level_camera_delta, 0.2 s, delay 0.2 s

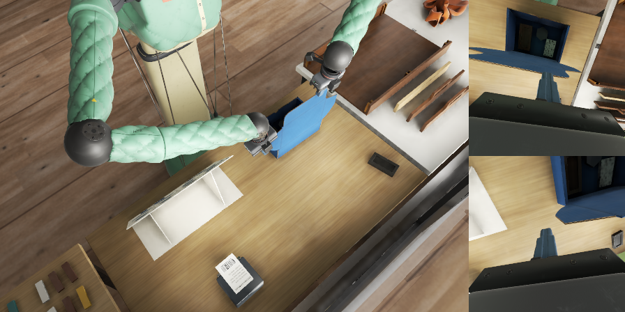R 51 1150 680, 17 98 13, 78 -21 59, 0. L 253 1027 847, -10 99 13, 80 0 60, 0. Base. Camera 1333, -5 87 50, 100 5 0

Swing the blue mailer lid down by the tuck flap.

R500500500 L484511522497500497500 B500500500
